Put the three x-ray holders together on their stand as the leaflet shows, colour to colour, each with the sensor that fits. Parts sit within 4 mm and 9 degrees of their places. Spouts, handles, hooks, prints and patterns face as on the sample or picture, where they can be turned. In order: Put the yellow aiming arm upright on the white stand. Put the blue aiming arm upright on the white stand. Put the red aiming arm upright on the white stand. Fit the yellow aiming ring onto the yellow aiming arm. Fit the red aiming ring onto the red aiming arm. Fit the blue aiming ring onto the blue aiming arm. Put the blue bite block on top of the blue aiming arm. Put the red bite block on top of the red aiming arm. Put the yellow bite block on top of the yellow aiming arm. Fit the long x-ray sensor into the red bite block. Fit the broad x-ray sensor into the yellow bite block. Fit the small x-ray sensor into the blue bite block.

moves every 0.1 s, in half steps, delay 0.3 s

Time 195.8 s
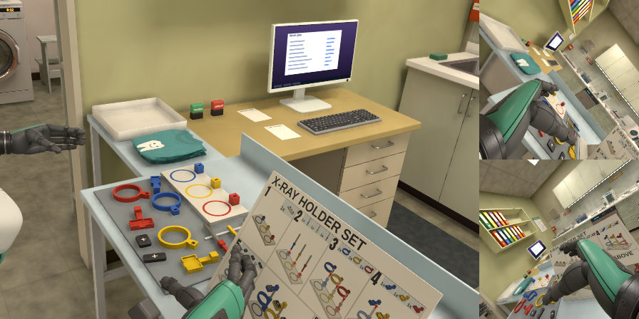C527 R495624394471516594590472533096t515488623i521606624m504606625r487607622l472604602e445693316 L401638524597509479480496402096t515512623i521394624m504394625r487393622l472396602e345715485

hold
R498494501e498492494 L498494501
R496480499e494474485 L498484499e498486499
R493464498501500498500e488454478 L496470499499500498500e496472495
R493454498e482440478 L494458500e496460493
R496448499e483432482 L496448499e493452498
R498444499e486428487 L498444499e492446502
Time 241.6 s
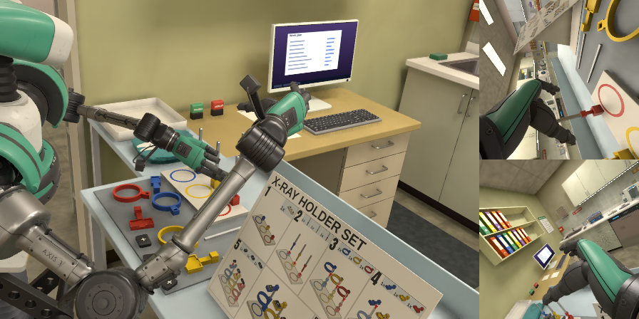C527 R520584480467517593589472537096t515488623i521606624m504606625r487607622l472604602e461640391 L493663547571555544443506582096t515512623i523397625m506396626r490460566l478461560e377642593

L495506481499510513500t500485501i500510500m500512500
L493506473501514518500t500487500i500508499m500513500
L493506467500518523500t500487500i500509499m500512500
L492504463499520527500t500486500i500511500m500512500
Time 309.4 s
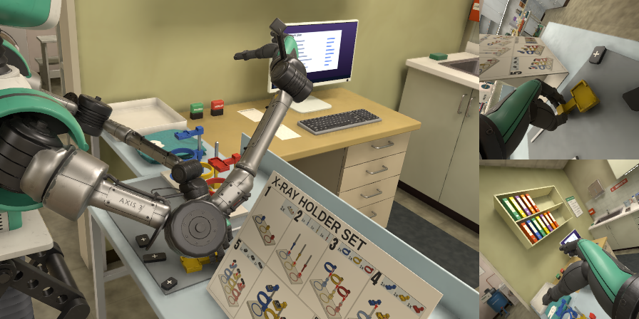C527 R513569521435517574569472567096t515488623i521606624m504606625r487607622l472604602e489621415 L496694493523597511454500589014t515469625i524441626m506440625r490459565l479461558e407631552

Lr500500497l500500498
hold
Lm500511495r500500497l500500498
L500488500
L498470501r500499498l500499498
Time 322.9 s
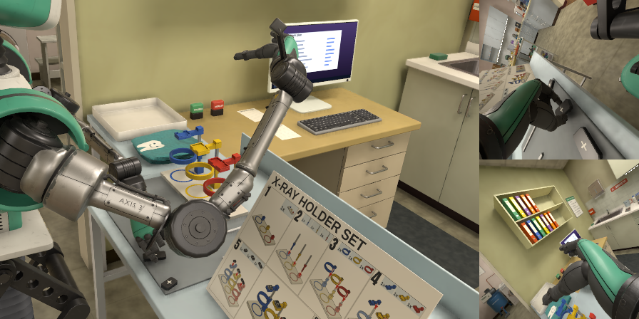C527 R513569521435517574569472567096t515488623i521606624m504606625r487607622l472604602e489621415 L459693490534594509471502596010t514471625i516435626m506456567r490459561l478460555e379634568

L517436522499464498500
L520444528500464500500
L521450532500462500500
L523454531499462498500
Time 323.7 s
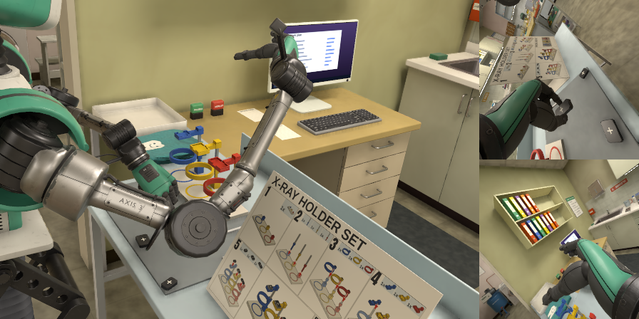C527 R513569521435516574569472567096t515488623i521606624m504606625r487607622l472604602e489621415 L465668499528593522432503573010t515471625i516435626m506456568r490458560l478460555e379633568

L525470537500462500500
L525474539500462500500
L527474538499462498500
L527476538501464498500
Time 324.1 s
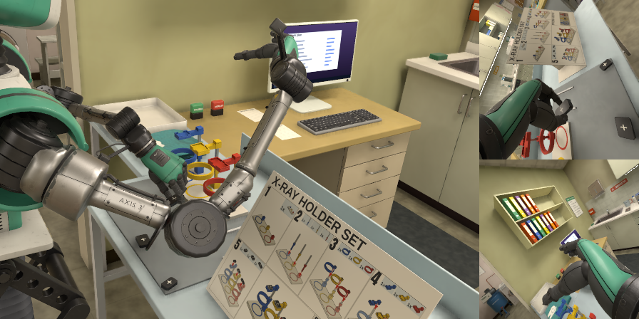C527 R513569521435517574569472567096t515488623i521606624m504606625r487607622l472604602e489621415 L470661507522593529415503552010t515471625i516435626m506456568r490458560l478460555e383632568

L528476540502464499500
L528478540500464500500
L528478542500462500500
L528482542500462500500
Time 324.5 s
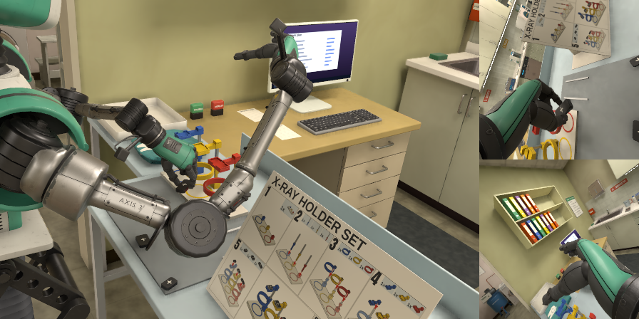C527 R513569521435517574569472567096t515488623i521606624m504606625r487607622l472604602e489621415 L475656515514593533404504527010t515471625i516435626m506456568r490458560l478460555e388631566

L529482544501464498500
L529484546501464498500
L532486547500462500500e530484488
L532486547500462500500
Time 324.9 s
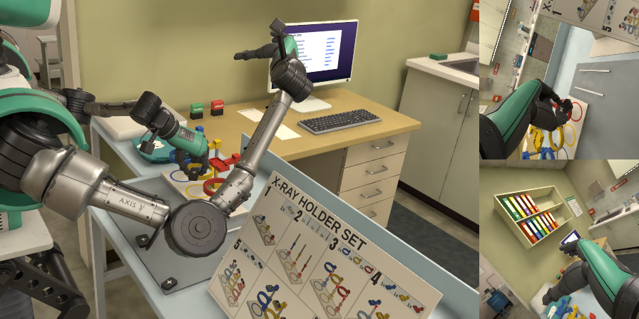C527 R513569521435517574569472567096t515488623i521606624m504606625r487607622l472604602e489621415 L481651524504593535400504500010t515471625i516435626m506456568r490458560l478460555e394630563

L533488551502464499500
L535492551502464499500
L532496549499466498500
L529504546499468498500
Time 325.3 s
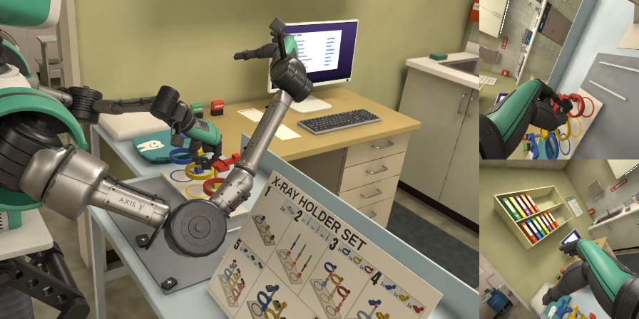C527 R513569521435517574569472567096t515488623i521606624m504606625r487607622l472604602e489621415 L487648534495594535404505473010t515471625i516435626m506456568r490458560l478460555e401627560

L523510537501474498500
L515514523502480499500
L507512511500488500500
L503506503
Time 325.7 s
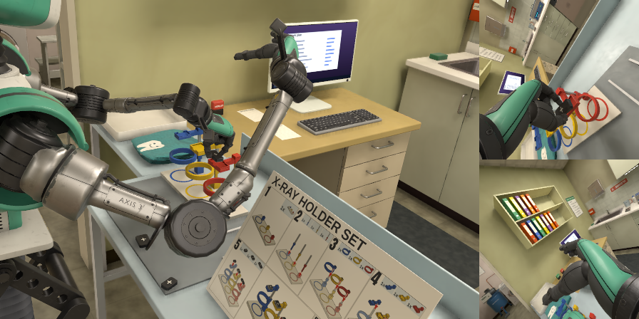C527 R513569521435517574569472567096t515488623i521606624m504606625r487607622l472604602e489621415 L493648545487594532414505450010t515471625i516435626m506456568r490458560l478460555e406625556

hold
L498500501502500499500
hold
hold
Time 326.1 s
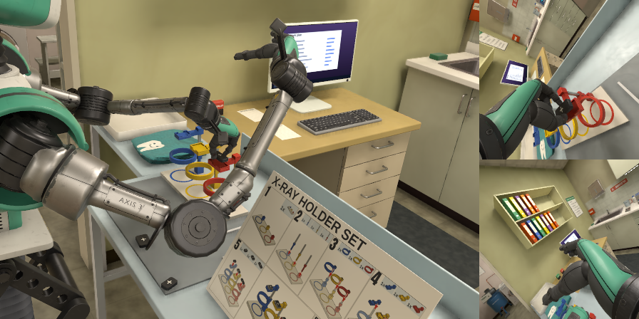C527 R513569521435517574569472567096t515488623i521606624m504606625r487607622l472604602e489621415 L496650548484594531419505441010t515471625i516435626m506456568r490458560l478460555e409625554

L498506499502504501500
L497512497506506500500
L497514497
L499510498502502499500
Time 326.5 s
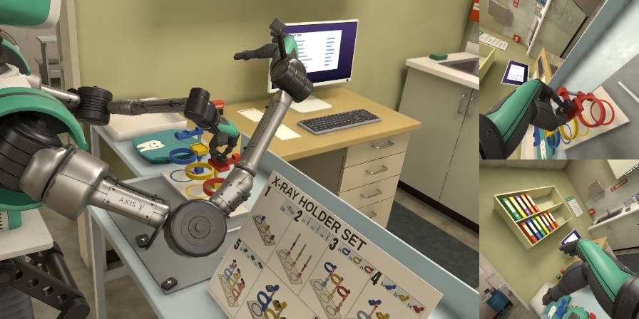C527 R513569521435517574569472567096t515488623i521606624m504606625r487607622l472604602e489621415 L496650548484593532419506441010t515471625i516435626m506456568r490458560l478460555e409625554

L500508500
L500506500
L500504500
L500502500
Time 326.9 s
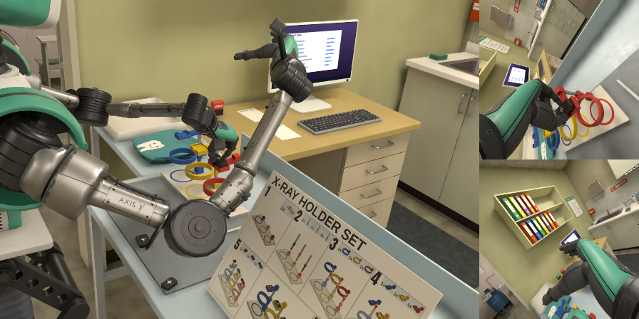C527 R513569521435517574569472567096t515488623i521606624m504606625r487607622l472604602e489621415 L495653548485593535418507444010t515471625i516435626m506456568r490458560l478460555e408626555

hold
hold
hold
hold
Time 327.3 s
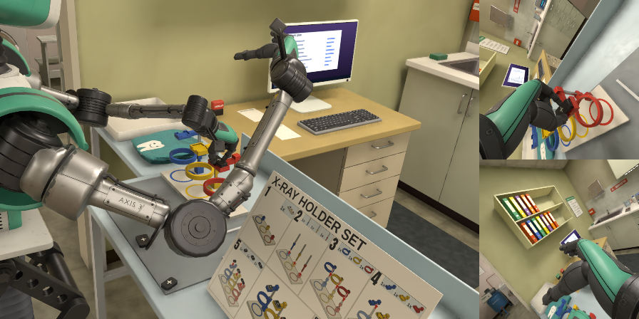C527 R513569521435517574569472567096t515488623i521606624m504606625r487607622l472604602e489621415 L495654548485592535418507444010t515471625i516435626m506456568r490458560l478460555e407627554

L500502500
hold
hold
hold
Lt500497499i500503499
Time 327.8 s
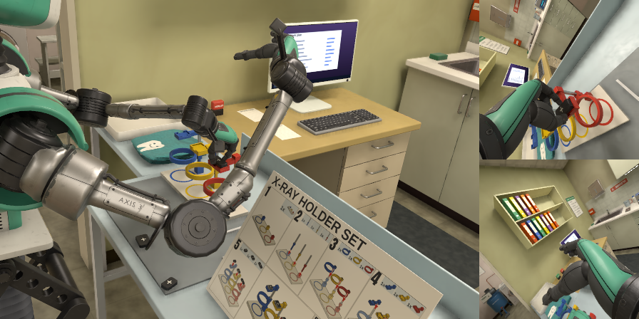C527 R513569521435517574569472567096t515488623i521606624m504606625r487607622l472604602e489621415 L495654548485592535418507444010t515471625i516435626m506456568r490458560l478460555e407627554

L500498500t501500500i500501500
L500496500t500501500i500499500
L500492500t500501500i500498500
L500484500t500502500i500497500
L497480497t500503500i500497500
L482486488t500506500i500494500m500500502r500500502l500500502
L472494481r500502503l501501503e491502511
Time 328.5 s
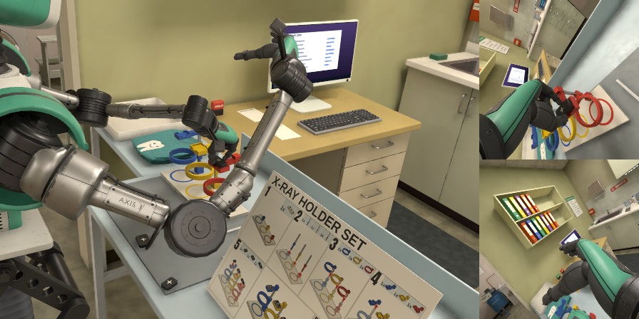C527 R513569521435517574569472567096t515488623i521606624m504606625r487607622l472604602e489621415 L495654548484592535418507444012t515473625i516434626m506456568r490458560l478460555e407627554

L472500481t500502500i499498500m500500504r500502503l501502503
L482502488m500500504r500501503l500501503
L492506494m500500502l500500502
L497512497m500500502r500500502
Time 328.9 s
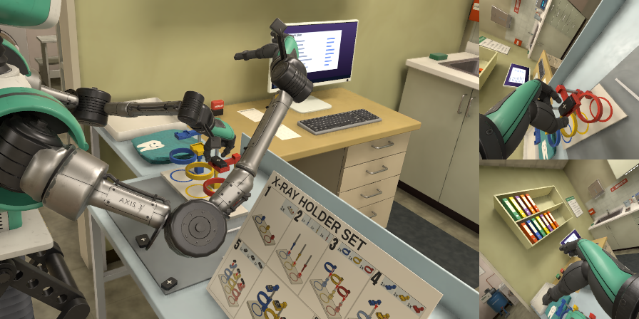C527 R513569521435516574569472567096t515488623i521606624m504606625r487607622l472604602e489621415 L492651546485593535418507444021t515478625i516428626m506456570r490459562l478460556e407626556

L499520498
L500526500
L500526500
L498528501i501499500
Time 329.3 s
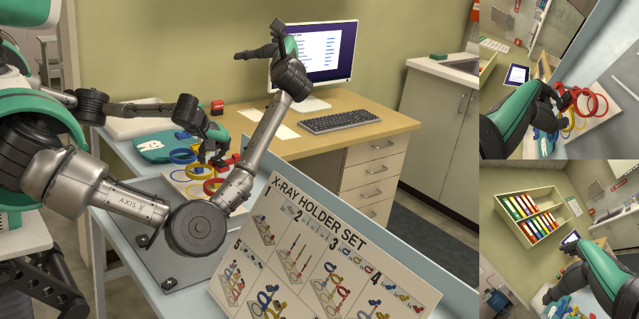C527 R513569521435517574569472567096t515488623i521606624m504606625r487607622l472604602e489621415 L490652544485593535418507444021t515478625i515428626m507457573r490460565l479461559e406627556

hold
hold
hold
L501522502i502500501
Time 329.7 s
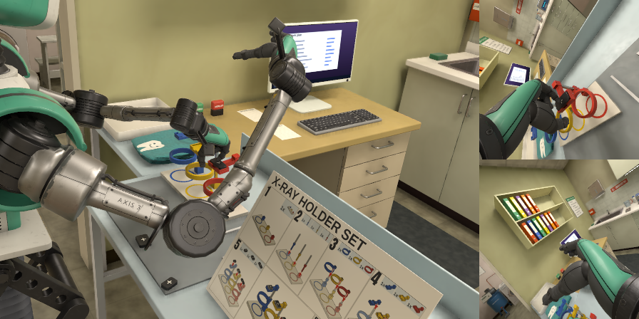C527 R513568521435517574569472567096t515488623i521606624m504606625r487607622l472604602e489621415 L490654544486592536418510444021t515478625i514428625m507457574r490460566l479461559e405629556

L501506502
L501490502
L501482502
L501480502
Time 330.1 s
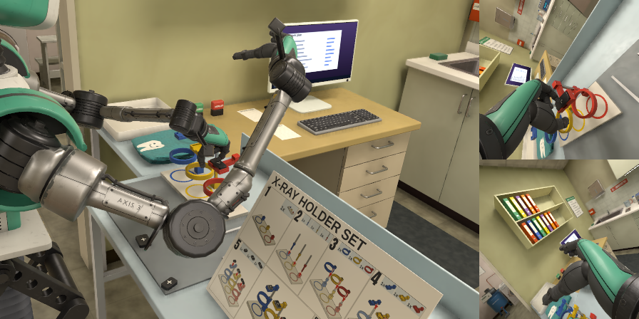C527 R513568521435517574569472567096t515488623i521606624m504606625r487607622l472604602e489621415 L490654544487592536418510444021t515478625i514428625m507457574r490460566l479461559e405629556

L498486499i499500500
hold
hold
hold
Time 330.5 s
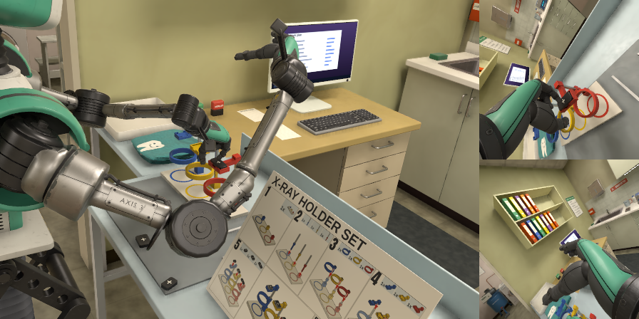C527 R514569521435516574569472567096t515488623i521606624m504606625r487607622l472604602e490621415 L490652544485592535418508444021t515478625i516428626m507457574r490460566l479461559e406628556

L500480500498500501500t500502500i500499500
L495464495496500499500t500505500i500495500
L473464478490502494500
L451480459483504490500e471514516
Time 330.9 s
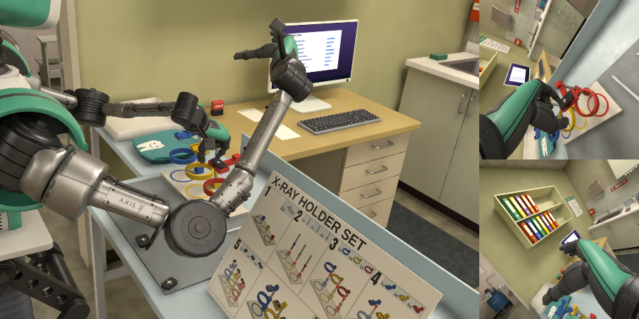C527 R513569521435517574569472567096t515488623i521606624m504606625r487607622l472604602e489621415 L490651544485593535418507444021t515478625i515428626m507457574r490460566l479461559e406627556

L436500447478504489500
L428520443474504488500
L428534443472506487500
L431540444472506487500
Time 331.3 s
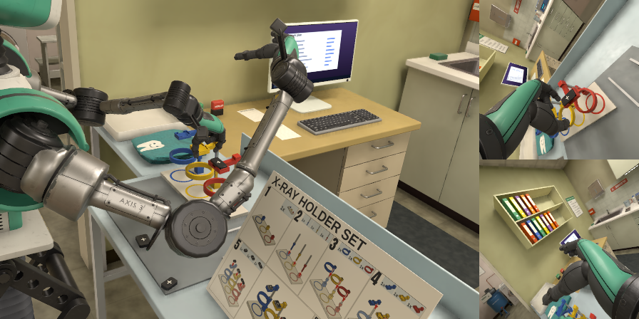C527 R514569521435516574569472567096t515488623i521606624m504606625r487607622l472604602e489621415 L485645539489595528417507445028t514483625i515423626m507457574r490460566l479461559e403628558

L433546446472506487500
L436552447472506487500
L441558450470506488500e408532505
L448564454470506488500
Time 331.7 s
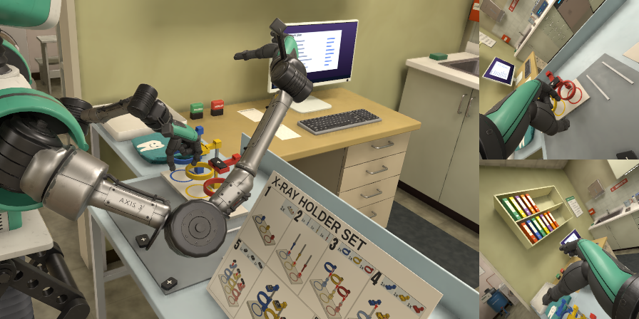C527 R513569521435517574569472567096t515488623i521606624m504606625r487607622l472604602e489621415 L471651527499599510415505447028t514483625i515423626m507457574r490460566l479461559e390638559

L459574457472506487500
L467582461473504487500
L467578470478504487500
L464568481483504490500
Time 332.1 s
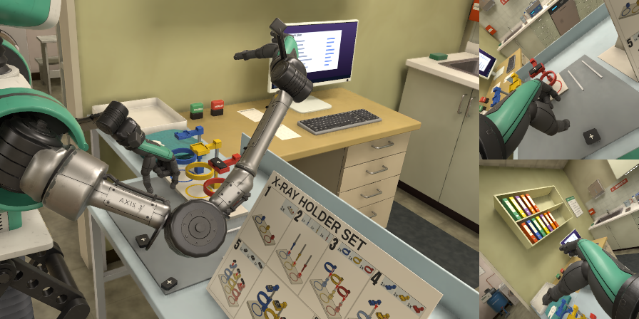C527 R513569521435517574569472567096t515488623i521606624m504606625r487607622l472604602e489621415 L459663515509599489413502450028t515483625i515423626m507457574r490460566l479461559e371645560

L470554490488502493500
L482542497491502496500
L494524500e487492504
L498508501e497494505
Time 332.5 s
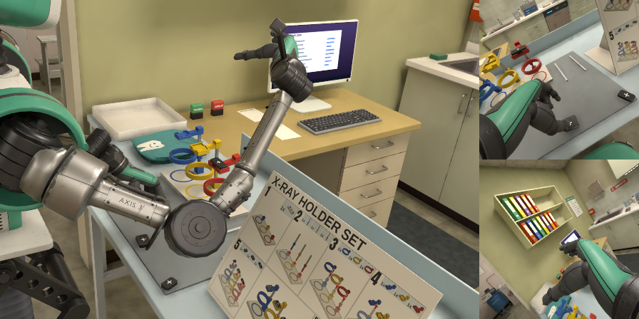C527 R513569521435516574569472567096t515488623i521606624m504606625r487607622l472604602e489621415 L452678508517595473412502453028t515483625i515423626m507457574r490460566l479461559e353647559

L500502500e501498502
L500500500
L500500500
L500508500
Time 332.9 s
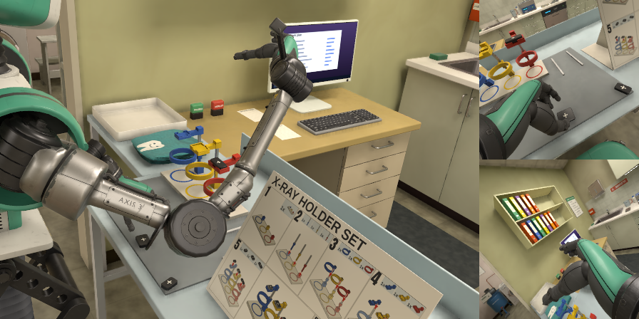C527 R513569521435517574569472567096t515488623i521606624m504606625r487607622l472604602e489621415 L450684507518593469411501454028t515483625i515423626m507457574r490460566l479461559e348645559

L500520500500498500500
L499532498
L499538498499498498500
L499536498
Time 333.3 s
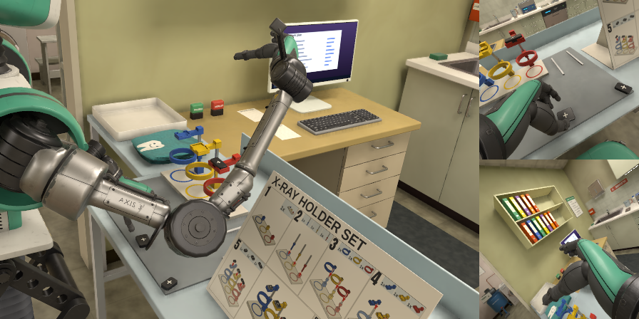C527 R513569521435517574569472567096t515488623i521606624m504606625r487607622l472604602e489621415 L450685507518593469411501454028t515483625i515423626m507457574r490460566l479461559e348646559

L500528500
L500520500
L500512500
L500506500
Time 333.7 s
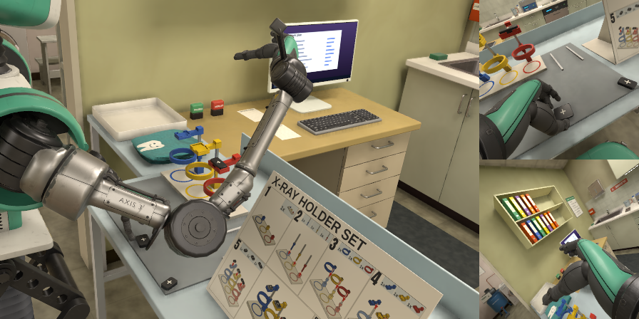C527 R513569521435517574569472567096t515488623i521606624m504606625r487607622l472604602e489621415 L450692507519593469412502453028t515483625i515423626m507457574r490460566l479461559e347647557

hold
hold
Lt500493500i500506500
hold
Lt500492500i500506500
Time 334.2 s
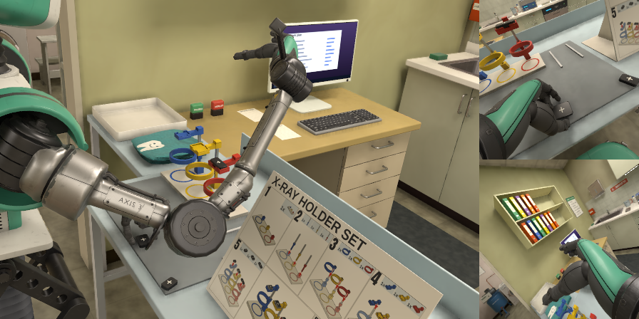C527 R513569521435517574569472567096t515488623i521606624m504606625r487607622l472604602e489621415 L450695507519593468412502453028t515483625i515423626m507457574r490460566l479461559e346648556

L500504500i500506499
Lt500492499i500506500
Lt500491499i500505500
Li500505500
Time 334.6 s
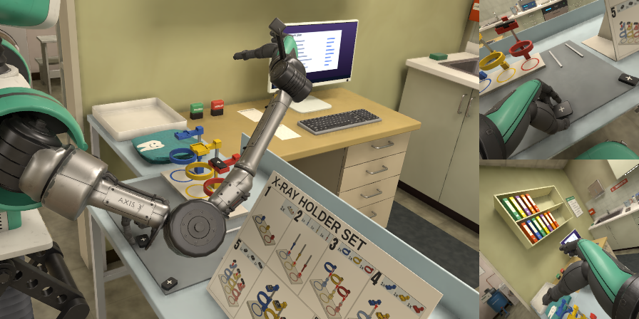C527 R513569521435517574569472567096t515488623i521606624m504606625r487607622l472604602e489621415 L450695507519593468412501453023t515481625i515429626m507457574r490460566l479461559e346648557

Lt500491499i500506500
Lt500494499i500502499
Lt501491498i501505498m500500498r500499499l500500499
Lm500500497r500500497l500500497
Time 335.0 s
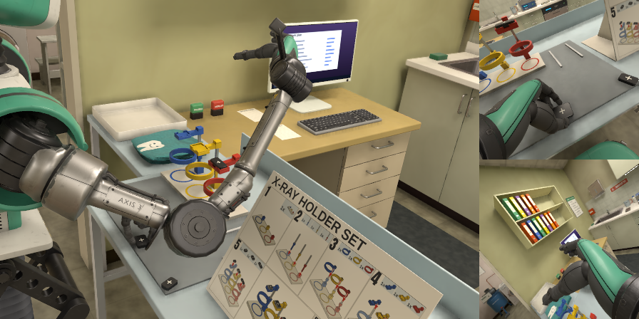C527 R513569521435517574569472567096t515488623i521606624m504606625r487607622l472604602e489621415 L449695507519593468412501453019t515480625i515435626m507457574r490460566l479461559e346648557

Lt500490498i500505499m500500497
Li500505499m500500497r500500497l501500497
hold
Lm500500497r500499498l500499498
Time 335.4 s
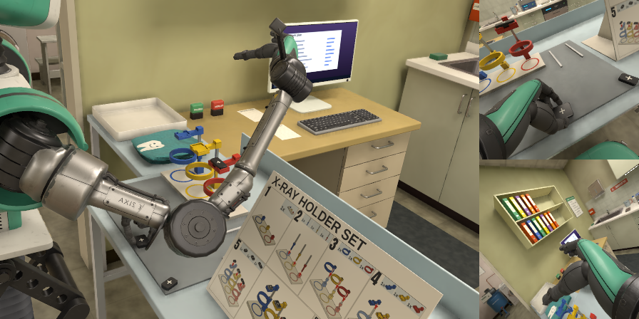C527 R513569521435517574569472567096t515488623i521606624m504606625r487607622l472604602e489621415 L450695507519593468412502453018t515479625i515436625m507456572r490460564l478461557e346648556

L502492501
L502474501
L503448503502498499500t500493499r499499499
L505426509e516486520
L517416522e526482526
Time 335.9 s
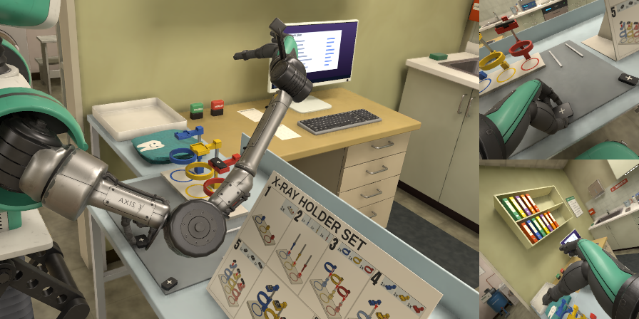C527 R513569521435517574569472567096t515488623i521606624m504606625r487607622l472604602e489621415 L450694507519593468412502453017t515478625i515435625m507456568r491459561l479460555e346648557

L533414537500498500500e535480528
L539416551e533474530
L535418565499498498500e524466533
L527426576501496498500e511462534
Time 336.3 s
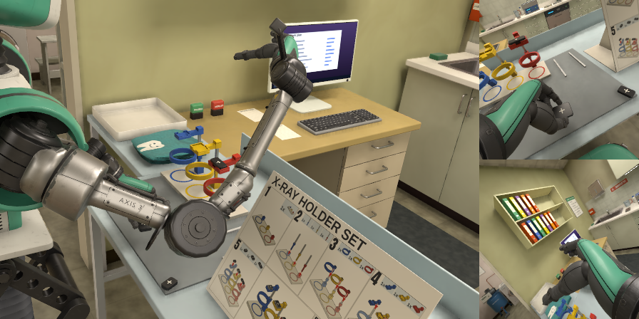C527 R513569521435516574569472567096t515488623i521606624m504606625r487607622l472604602e489621415 L451681509519593470412502452017t514478625i515435626m507456568r490459560l478460554e349645560

L525432582
L530440587500496500500
L537448589500496500500
L541456590501496498500
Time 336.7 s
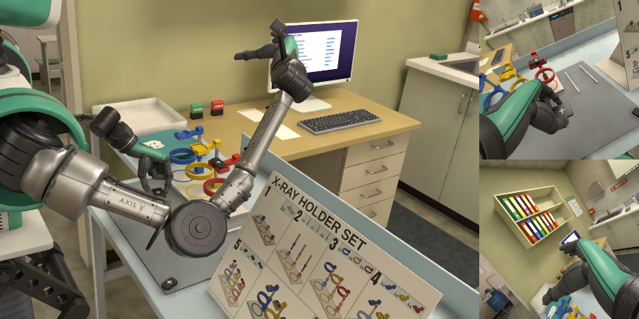C527 R514569521435516574569472567096t515488623i521606624m504606625r487607622l472604602e489621415 L458664522521593470413503450017t514478625i515435626m507456568r490459560l478460554e355639567

L544462592501496498500
L546468593499496498500
L547474595499496498500
L544482592501496498500
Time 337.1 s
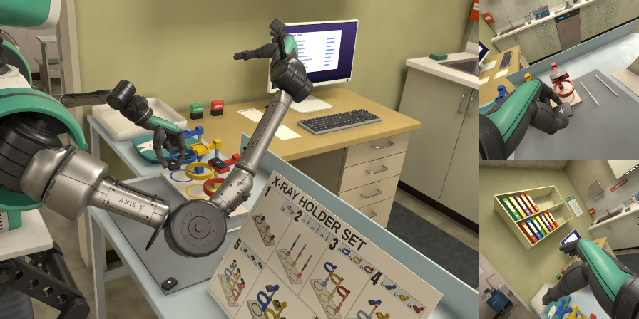C527 R513569521435517574569472567096t515488623i521606624m504606625r487607622l472604602e489621415 L466653541522593471415504448017t514478625i515435626m507456568r490459560l478460554e357632572

L539492583
L531504566502496499500
L521516546
L511516526
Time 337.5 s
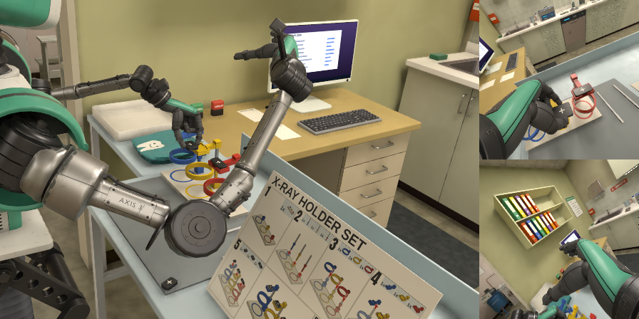C527 R513569521435517574569472567096t515488623i521606624m504606625r487607622l472604602e489621415 L475647561523593472416504446017t514478625i515435626m507456568r490459560l478460554e363629574

L505510509
L501502502
hold
hold
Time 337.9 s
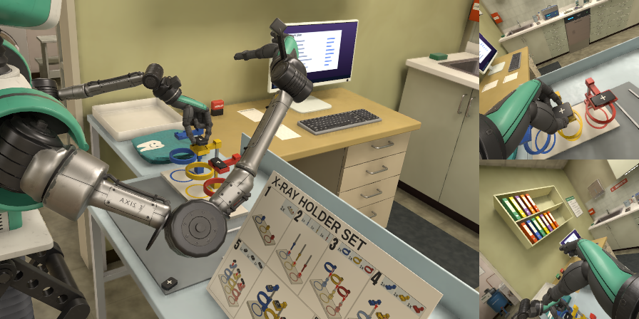C527 R513569521435517574569472567096t515488623i521606624m504606625r487607622l472604602e489621415 L481650571524593472417505445017t514477625i515435626m507456568r490459560l478460554e366629573

hold
L498506499502500499500
L497512497504500501500
L497514497
L499510498502500499500
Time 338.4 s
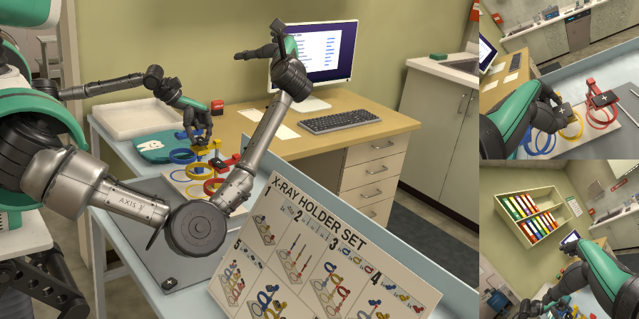C527 R513569521435517574569472567096t515488623i521606624m504606625r487607622l472604602e489621415 L481650572524593473417505445017t514477625i515435626m507456568r490459560l478460554e366629573

L500508500
L500508500
hold
L500504500
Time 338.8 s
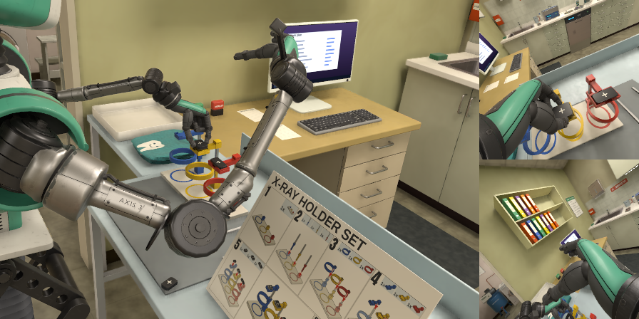C527 R513569521435517574569472567096t515488623i521606624m504606625r487607622l472604602e489621415 L480653571524594475417506445017t514477625i515435626m507456568r490459560l478460554e366630573

hold
hold
hold
L500498500t500497500i500503500
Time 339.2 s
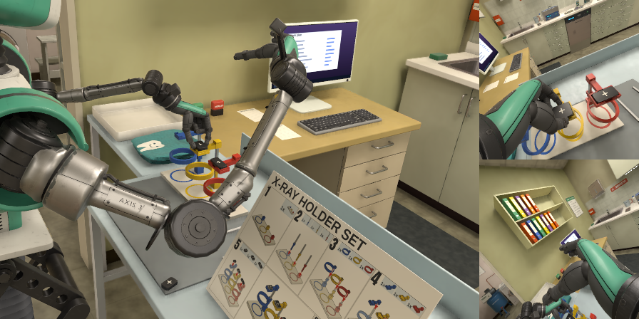C527 R513569521435517574569472567096t515488623i521606624m504606625r487607622l472604602e489621415 L480654571524594475417506445017t514478625i515435626m507456568r490459560l478460554e365630573

Lt500499500i500501500
L500494500t500501500i500499500
L500492500t500502500i500498500
L500486500t500502500i500498500
L495482497t500504500i500494500m500500501r500500501l500500501e498488507
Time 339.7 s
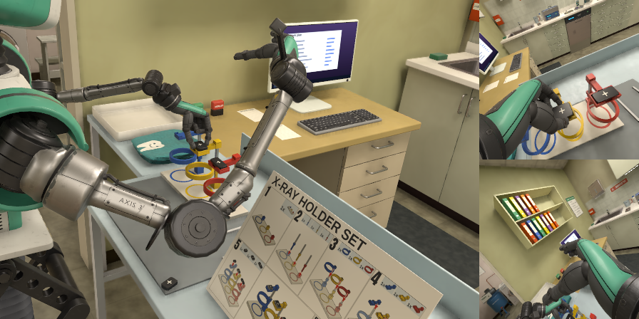C527 R513569521435517574569472567096t515488623i521606624m504606625r487607622l472604602e489621415 L480654571524594475417506445018t514478625i515434626m507456568r490459560l478460554e365630573

L480486487t500505500i500492500m500500502r500501503l500500502
L463494477t501502500r500502503
L463500479t501500500m499500505r500501503l500500502
L475502486
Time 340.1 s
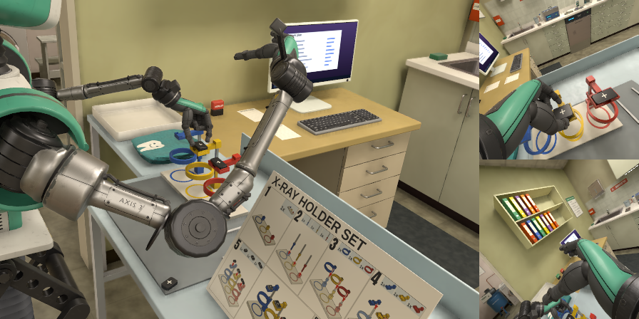C527 R513569521435517574569472567096t515488623i521606624m504606625r487607622l472604602e489621415 L480651571524594475417506445024t514482625i515429626m507456568r490459560l478460555e365629573

L490506492m500500503r500500502l500500502
L498512499r500500502
L502520499m500500501l501500501
L500526500
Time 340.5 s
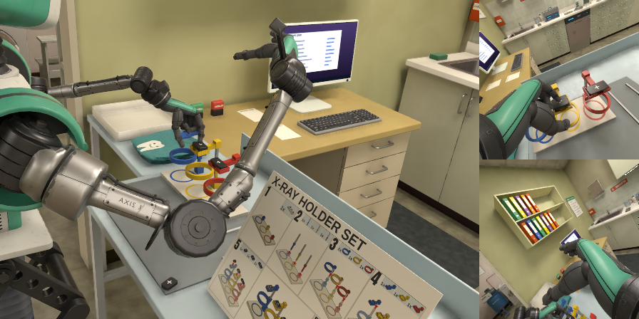C527 R513569521435517574569472567096t515488623i521606624m504606625r487607622l472604602e489621415 L473651567524594475417507445027t515483625i515424626m506457573r490460564l478460557e359628574

L499526498i500500499l501501501
L498526501
L500526500i499498500
hold
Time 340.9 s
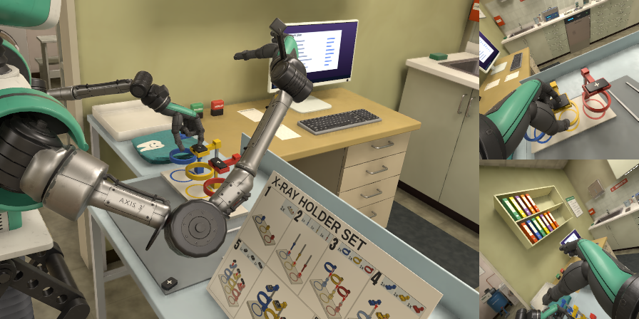C527 R513569521435517574569472567096t515488623i521606624m504606625r487607622l472604602e489621415 L474654567525594475417508445026t515483625i515426626m506457574r490460566l479460559e358629574

hold
L500520500
L498506501i499497501
L500488500
L500480500i499498501
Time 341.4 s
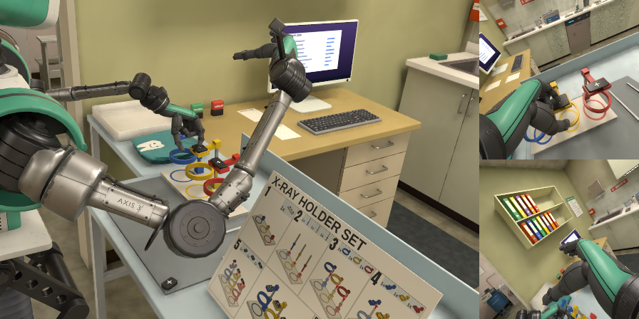C527 R513568521435517574569472567096t515488623i521606624m504606625r487607622l472604602e489621415 L474654567527593476417509445026t515483625i516426624m506457574r490460566l479461559e357629573

L502478499
L499486498i500501500
hold
Li500502500
